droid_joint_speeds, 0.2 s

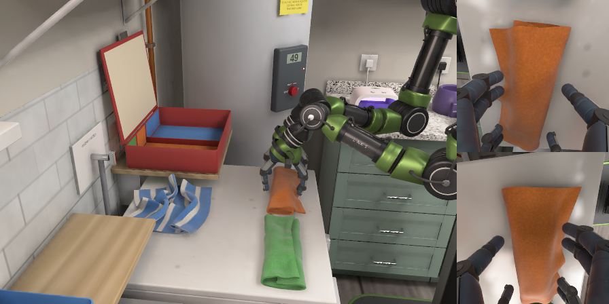R joints -25 4 104 -16 -72 -155, 519 -52 42, 0 0 -100, -100 0 0, 79, tips 0 -49 146, 12 48 146, -12 48 147. L joints -24 5 104 -16 -72 -156, 524 53 43, 0 0 -100, 100 0 0, 80, tips 0 49 146, 12 -48 146, -12 -47 146. Torso joints 670. Base. Camera 557 1081 628, 11 -90 -42, -99 -13 1

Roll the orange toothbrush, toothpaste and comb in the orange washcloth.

[0.00, -0.02, -0.09, -0.01, 0.11, 0.03, 0.36, 0.000, 0.000, 0.000, 0.000, 0.000, 0.000, 0.000, 0.000, 0.000, 0.00, -0.02, -0.10, -0.01, 0.11, 0.04, 0.36, 0.000, 0.000, 0.000, 0.000, 0.000, 0.000, 0.000, 0.000, 0.000, 0.000, 0.000, 0.000, 0.00]
